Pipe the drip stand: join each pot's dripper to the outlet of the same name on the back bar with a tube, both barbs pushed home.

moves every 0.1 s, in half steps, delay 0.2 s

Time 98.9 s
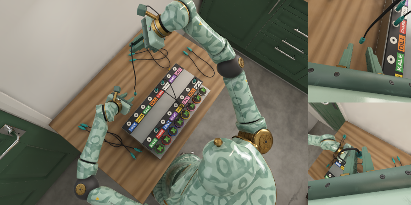C571 R487653353430571491488500599013e581660341 L481735337538571560584500446030e447706235

L506512503
L510524507
L517536514501500499500
L523538519
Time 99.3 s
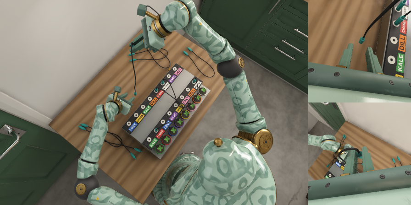C571 R487653353430571491488500599013e581660341 L482737338538571559584500446030e448707235

L526528525
L524510530
L519502526
L513498518
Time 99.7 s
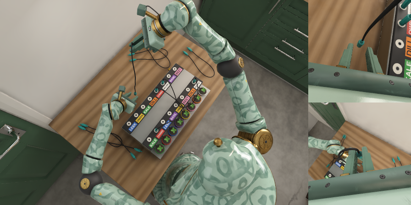C571 R487653353430571491488500599013e581660341 L487743343538570560584500446030e451710240

L506498508
hold
hold
L501498499500500500470
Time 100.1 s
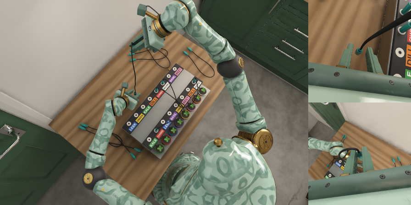C571 R487653353430571491488500599013e581660341 L488743346538570560584500446030e452710243

hold
hold
hold
hold
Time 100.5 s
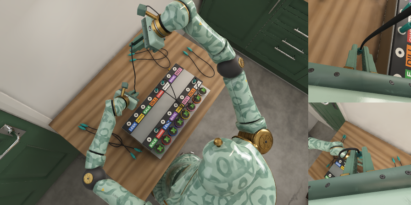C571 R487653353430571491488500599013e581660341 L489743345538570560584500446012e452710243

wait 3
R504498498 L500496497
R517502500 L497486489500502500500
R537508502 L494470478
R568514504500502500500 L488446461500502500500
R595520504500504500500e585538547 L486426445500504500500
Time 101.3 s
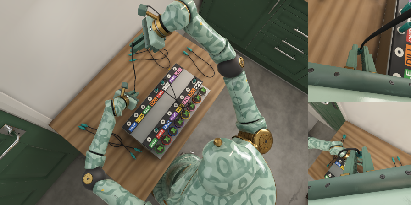C571 R489654354430571491488500599013e584661344 L488741344539570560584500446011e451709241

R612524504501504499500e599544544 L484416433500506500500
R613530502 L487418427500506500500
R609540501500502497500 L501434421499506499500
R602552497499504499500 L519456419
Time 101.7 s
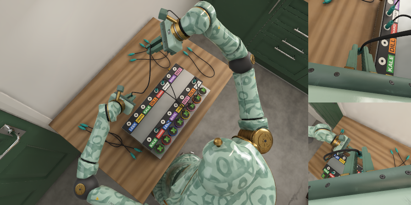C571 R509658355429570494491499600013e604670352 L484727333540570559583501444011e445701230

R592566496 L539476441497504500500
R585578492500502497500 L556488473499506501500
R583584490500502497500 L567502519500506500500
R585582489500504497500 L568514553
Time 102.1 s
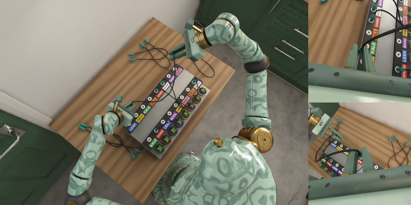C571 R529670354429570495493500600013e625681354 L489719319541571557581500442011e442698224

R585582489 L560530565
R582582489499502499500 L550542561500500500500
R575588488500502500500 L538542550
R566594488500502500500 L529538536
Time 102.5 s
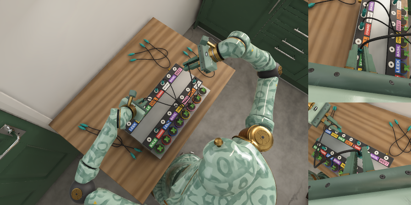C571 R546687352429571497495500600013e647692348 L502723329543571556580500440011e448701238

R551596490500502497500 L518524522
R534596491500502497500 L510514512
R508594494 L503506506
R491588497 L501502501
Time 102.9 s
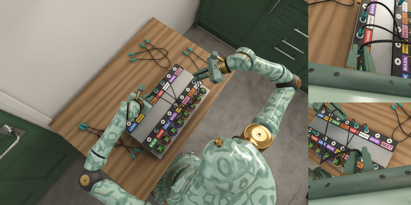C571 R558707350429571499498500600013e665693336 L507729336543571556580500440011e451704243

R483572498
R483556498
R489536498
R493522499
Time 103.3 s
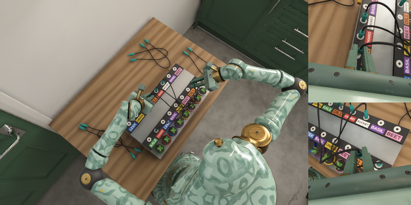C571 R556724349430571499498500600013e665695335 L508730337543571556580500440011e451704243

hold
hold
hold
hold
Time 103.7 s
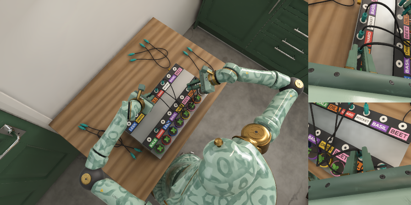C571 R555728349430571499498500600013e665696336 L508730337543571556580500440011e451704243

hold
R500502500 L497502497
R499506501 L496504496
R499512499 L497510497
R500514500 L499514499
R500520500 L500518500499500501500
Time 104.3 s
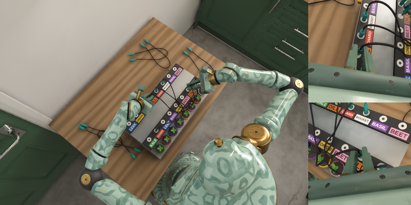C571 R554729350430571499498500600013e664696336 L507731336543571556580500440011e451705243

R499526501500500497500 L499526501496500502500
R497532503 L499534504
R496538504497500494500 L499540504494500503500
R496540504 L497538506
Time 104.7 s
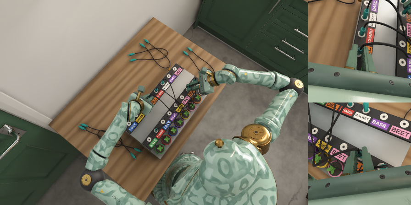C571 R555732349429571500498499600013e664696336 L507733336543571556580500439011e452706243

R496538504498500493500 L497540506492500503500
hold
hold
R497528503497500494500 L497530503493500502500
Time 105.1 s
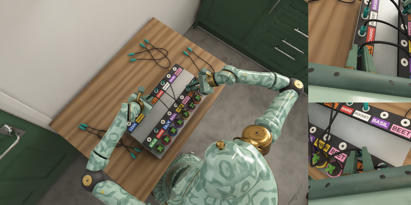C571 R555733350429571500498498600013e664697336 L507734336542570557579501439011e452706243

R497516503 L499518501494500500500
R499506501497500497500 L500508500494500500500
R500498500 L499498499
R500496500500500500500 L499496499497500500500
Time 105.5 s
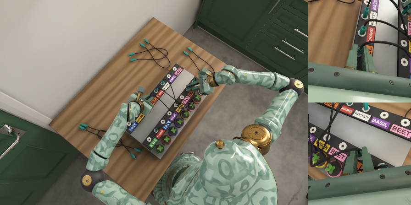C571 R555733350430571499498499600013e664697336 L507734336543570557579501439011e451707242

hold
hold
R500498500501502501518 L499498499500500500519
hold
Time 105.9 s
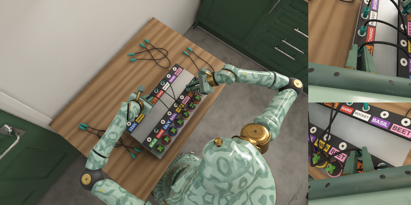C571 R554733350430571498498500600013e665697336 L507734336543571556579500439011e451706243

R504496498500500500500 L497496494
R513492498 L493492490
R528476499 L485476478
R544456500 L476456464
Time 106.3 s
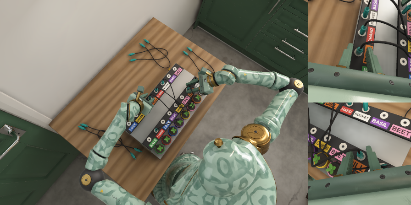C571 R555732350429571499498500600030e666696335 L507733336543571556579500439030e451706242

R558436500 L466436451
R566424499e542464446 L460424443500498500500
R569418502 L458422433500496500500
R567420508499498499500 L461426425500494500500
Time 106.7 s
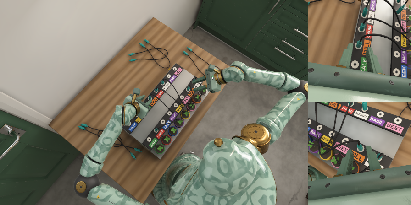C571 R565722350429571499499499600031e674688326 L501723328543571556580500439030e446700233

R547436525499492499500 L462434415500492500500
R521458547500484497500 L463438408499488501500
R492484572498476496500 L463442405499486501500
R474506588500472494490 L465442403499486499500
